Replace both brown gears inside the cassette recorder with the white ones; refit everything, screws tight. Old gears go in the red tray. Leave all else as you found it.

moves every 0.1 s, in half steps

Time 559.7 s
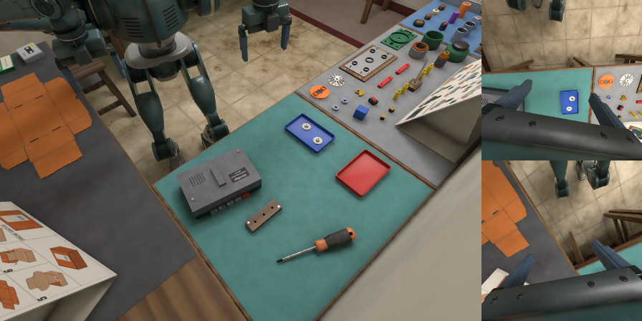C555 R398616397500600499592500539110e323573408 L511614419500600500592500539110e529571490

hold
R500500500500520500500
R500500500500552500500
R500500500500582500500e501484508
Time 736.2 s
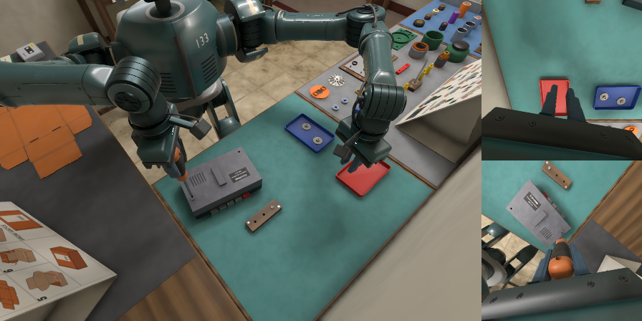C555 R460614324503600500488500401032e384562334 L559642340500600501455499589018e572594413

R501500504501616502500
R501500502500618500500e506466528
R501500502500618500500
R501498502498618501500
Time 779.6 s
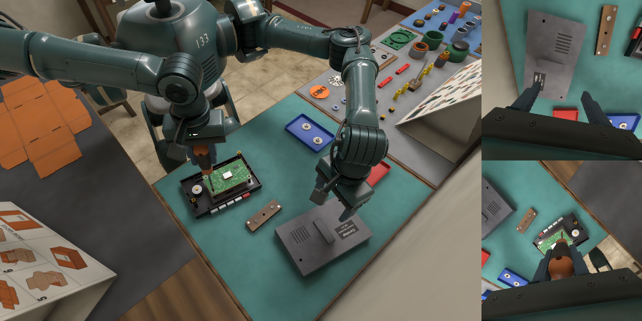C555 R473619331501600497401500483031e399552342 L544643315499600500454499589078e557593389

R497504499500380500500
R497504499500380500500
R497504497502380499500e489536470
R499504496502382499500
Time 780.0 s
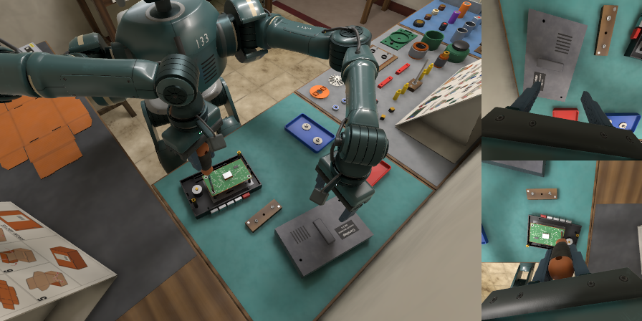C555 R473619331502600498447500415031e396559336 L544643315499600500454499589078e557593389

R499504496500380500500
R499504498500382500500
R499504498500380500500e501532480
R500504496500380500500
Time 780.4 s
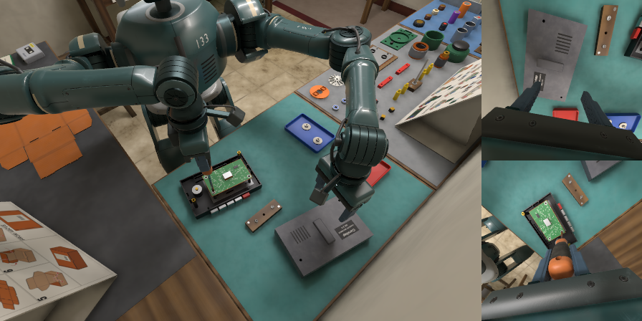C555 R473619331502600500527499404031e396566331 L544643316499600500454499589078e557593389

R500504496502382499500
R500504496502380499500e506530483
R501504497500380500500
R502504499500382500500
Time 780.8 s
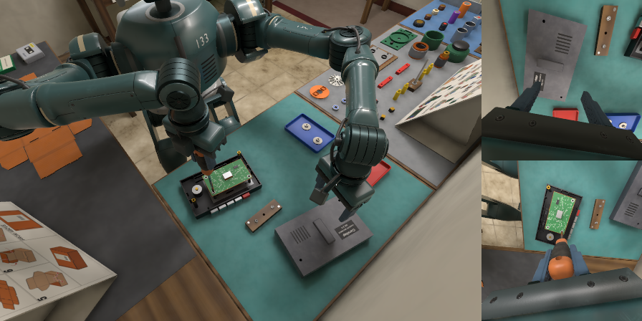C555 R474619330500600501590500456031e398572328 L544642316499600500454499589078e557593389

R502504499500380500500
R502504499500380500500e509522490
R502504499500380500500
R502504499500382500500
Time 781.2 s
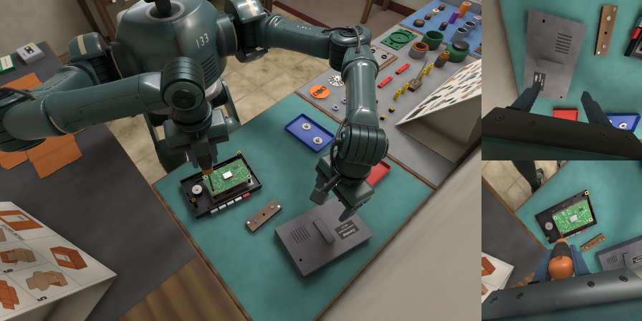C555 R474619331498600501593501537031e400576326 L544643316499600500454499589078e557593389

R502504499500392500500
R500504500500408500500
R500504500500444500500e501506497
R499504498500478500500
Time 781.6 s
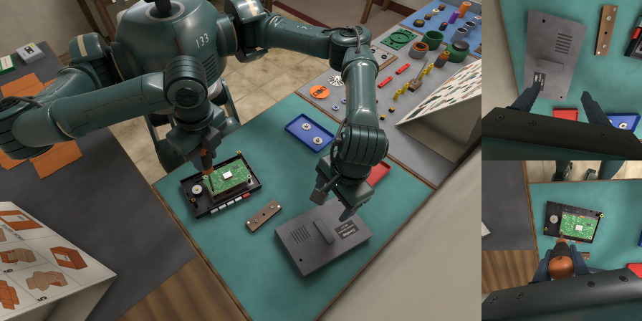C555 R474619331498600500562501578031e402580324 L544643315499600500454499589078e557593389

hold
hold
R499496498
R499488498500504500500
R499486498500534500500
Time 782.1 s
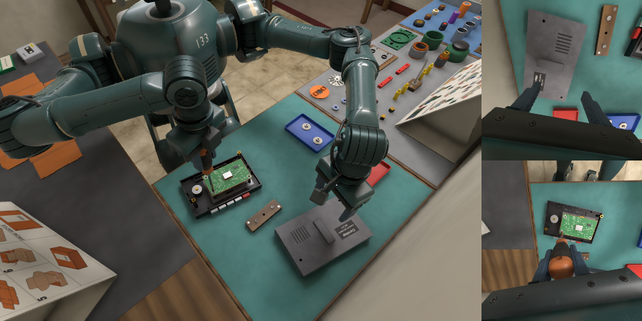C555 R474618331497600501562501578031e401579325 L544643315499600500454499589078e557593389

R500494500498568501500
R497500499498594501500
R497500499500608500500e488478509
R497498499499616498500
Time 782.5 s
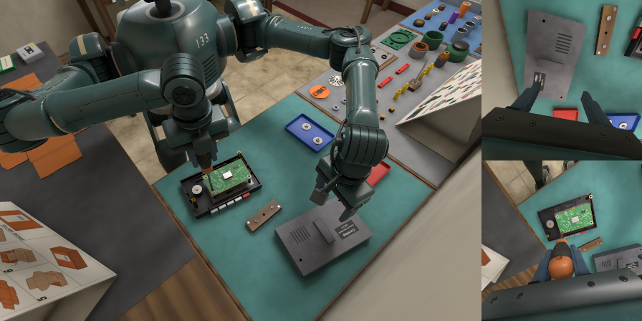C555 R474617330498600501596501529031e400576326 L544643315499600500454499589078e557593389

R497498499500618500500
R498500501500616500500
R498500501500616500500e488474513
R498500501500616500500
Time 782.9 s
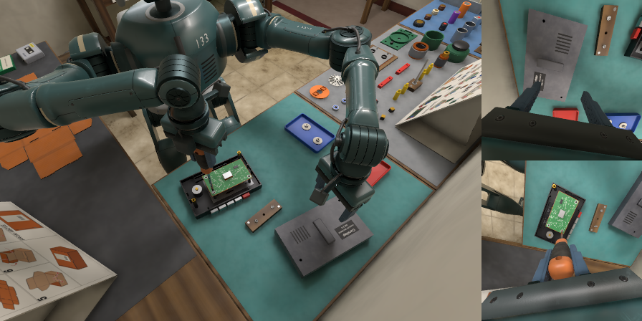C555 R474617330500600502585501448031e398571328 L544643315499600500454499589078e557593389

R498498501500618500500
R499500503500616500500e492470518
R499500503500616500500
R499498503498618501500
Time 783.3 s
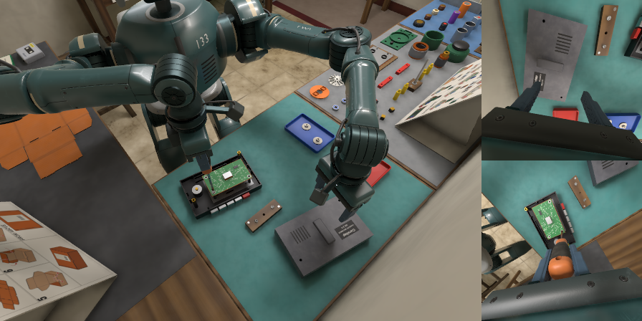C555 R473617331502600501519500402031e396565331 L544643315499600500454499589078e557593389

R501498502498618501500
R501500502500616500500e503466525
R501500502500618500500
R501500502500618500500
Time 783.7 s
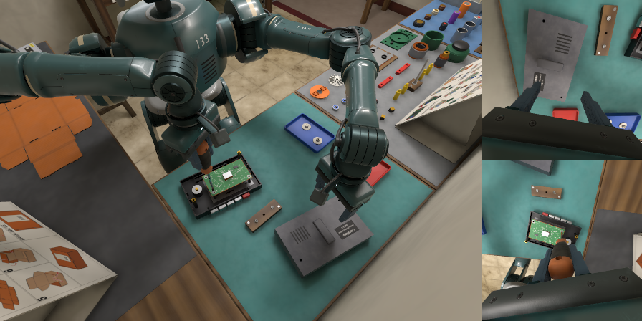C555 R473617331502600498439500421031e396559336 L544643315499600500454499589078e557593389

R501500502500616500500
R503500501500618500500e513462534
R503498501500616500500
R503498501498616501500
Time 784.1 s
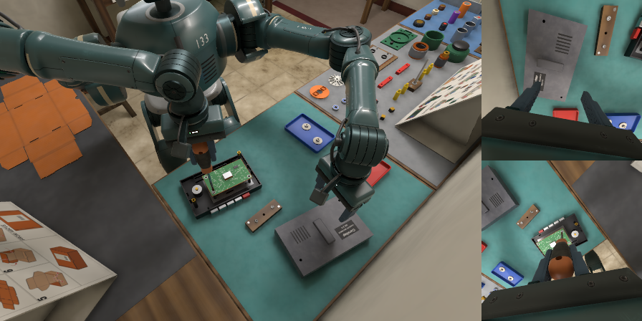C555 R473617331501600496400501492031e398551343 L544643315499600500454499589078e557593389

R502500499500614500500
R502500499500606500500
R502500499500588500500
R502506499500554500500
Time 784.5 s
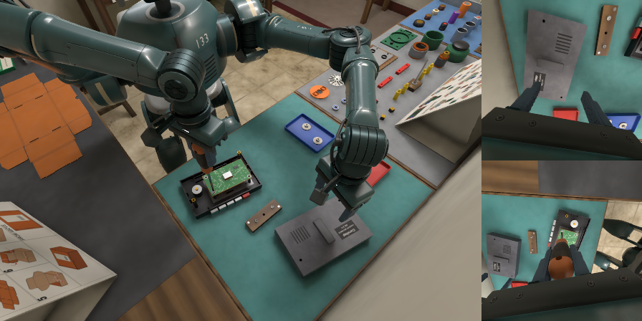C555 R474617331499600496421502562031e402546349 L544643315499600500454499589078e557593389

R502514499500514500500
R498512501500468500500e499506492
R498506501500432500500
R498504501500404500500
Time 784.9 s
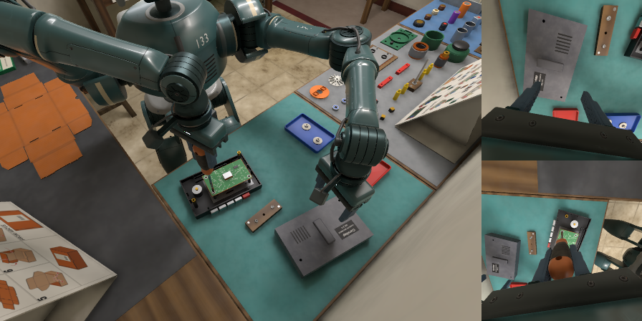C555 R474619331499600496413502550032e402547348 L544643316499600500454499589078e557593389

R497504499500390500500
R497504499502382499500
R497504499502380499500e482536464
R497504499500380500500
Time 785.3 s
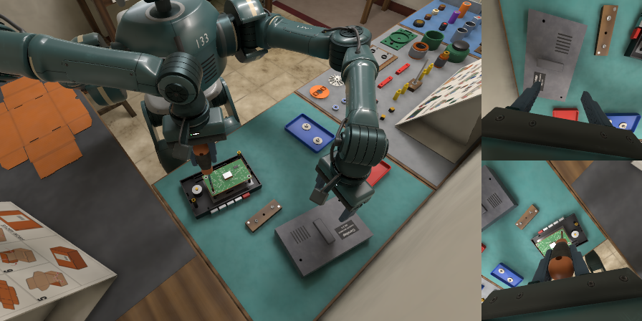C555 R473619331501600497404500473031e398554340 L544643315499600500454499589078e557593389

R497504499500380500500
R499504496502382499500
R499504496502380499500e492534473
R499504496502380499500
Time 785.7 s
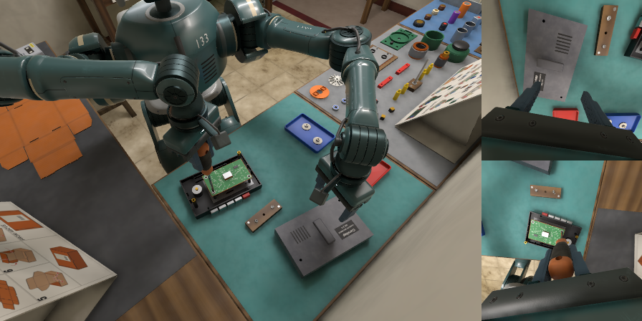C555 R473619331502600499456500410031e396561334 L544643315499600500454499589078e557593389

R499504498500382500500
R499504498500382500500
R499504496502380499500e501532480
R500504496502382499500
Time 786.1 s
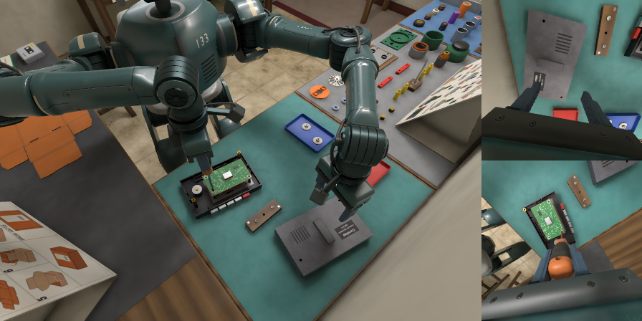C555 R473619331502600500537500407031e396567330 L544643316499600500454499589078e557593389

R501504497500380500500
R501504497500380500500
R501504497500380500500e508526488
R501504497500380500500
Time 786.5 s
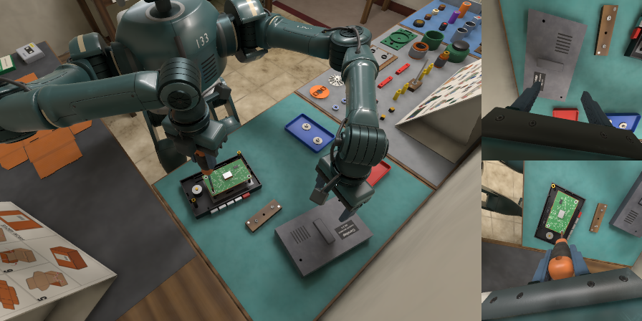C555 R474619330500600502594501465031e398573327 L544643316499600500454499589078e557593389

R502504499500380500500
R502504499500382500500e511522489
R502504499500384500500
R502502499500394500500
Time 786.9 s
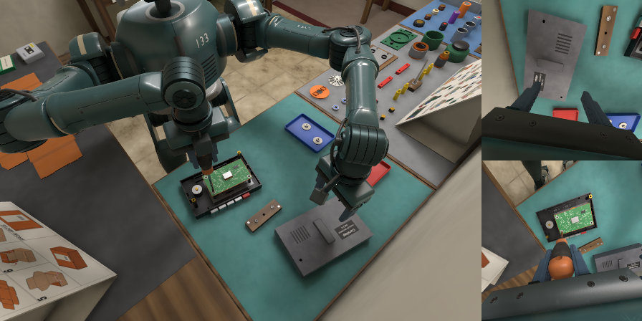C555 R474619331498600501588501547031e401577325 L544642315499600500454499589078e557593389

R502502499500410500500 L500502500
R500502500500444500500
hold
hold
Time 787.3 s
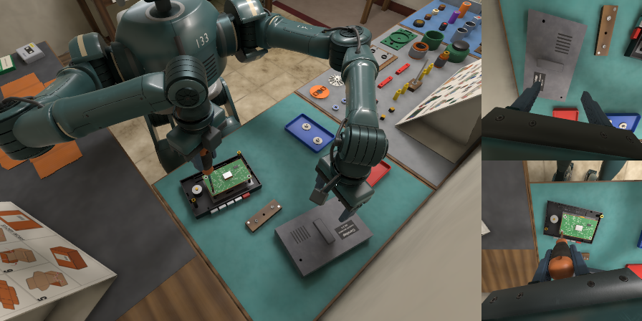C555 R474619331497600500561501579031e402580324 L544643315499600500454499589078e557593389

hold
R499494498
R499488498500504500500
R499488498500534500500e494484507
R500494500500568500500e490480508
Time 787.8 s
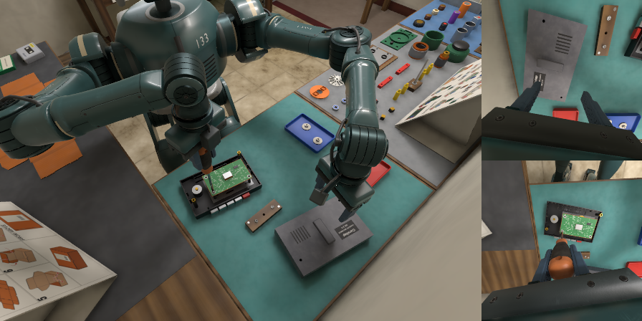C555 R474617331498600501568501573031e402579325 L544643315499600500454499589078e557593389

R499498498498596501500
R497498499500608500500
R497500499500614500500
R497500499500616500500e487474511
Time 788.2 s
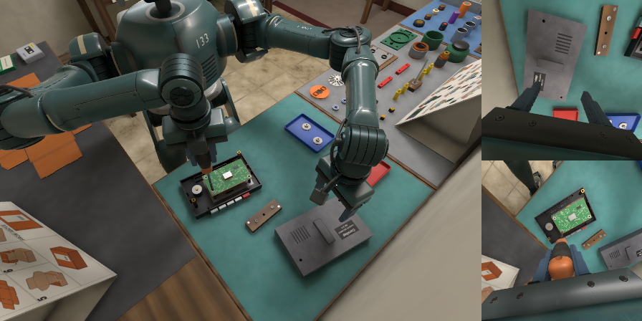C555 R474617330499600502600501508031e400575326 L544643315499600500454499589078e557593389

R498500501500616500500
R498498501500618500500
R498498501500616500500
R499500503500616500500e491470516
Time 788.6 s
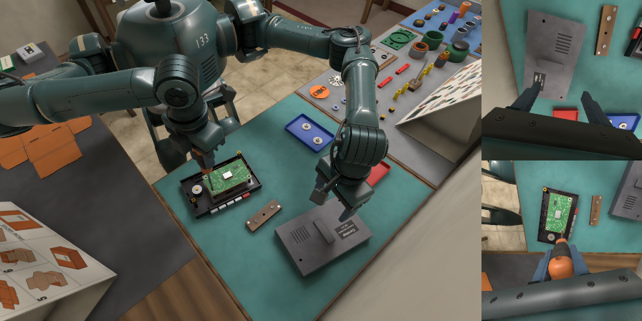C555 R473617330501600502573501431031e397570329 L544643315499600500454499589078e557593389

R499500503498616501500
R499498503498618501500
R499498503500618500500
R501500502500618500500e499466524
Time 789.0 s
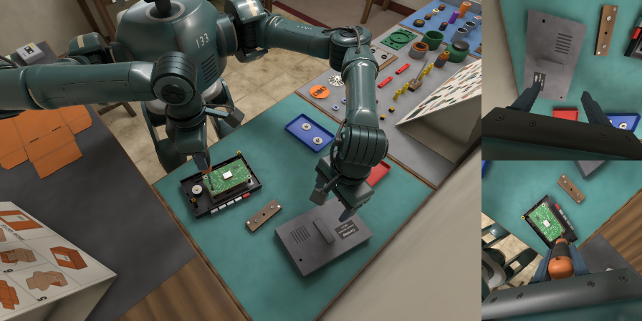C555 R473617331502600500497500400031e396564332 L544643315499600500454499589078e557593389

R501500502500616500500
R501500502500616500500
R501500502500618500500
R501500502500618500500e512464532
